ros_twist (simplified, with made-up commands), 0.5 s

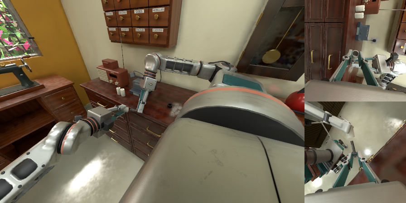R 436 -405 88, 3 50 -86, 76 -57 -31, 18. L 493 -327 111, 20 -91 -36, -7 -38 92, 23. Camera 145 -74 461, 43 -68 -59, -84 -54 0

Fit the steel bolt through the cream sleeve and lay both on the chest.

right_twist: {linear: {x: 0.000, y: 0.000, z: 0.000}, angular: {x: 0.00, y: 0.00, z: 0.00}}
right_gripper: {position: 0.000}
left_twist: {linear: {x: -0.031, y: -0.037, z: -0.015}, angular: {x: 0.00, y: 0.00, z: 0.02}}
left_gripper: {position: 0.000}
